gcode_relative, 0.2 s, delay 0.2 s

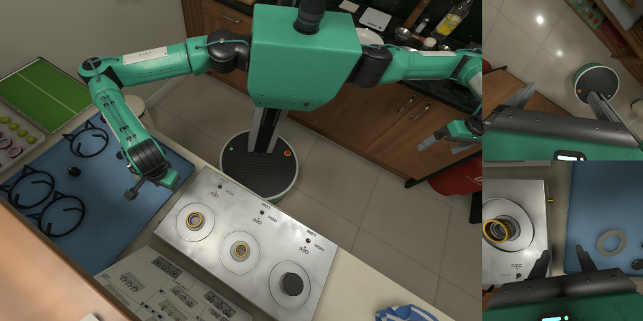R 480 -403 130, 1 0 -100, -30 -96 0, 54. L 312 504 245, 0 0 -100, 0 -100 0, 110. Base. Camera 726 -186 833, -46 4 -89, -6 100 7

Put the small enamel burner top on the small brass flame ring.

T1 G91 G1 X-24.7 Y-39.7 Z-12.8
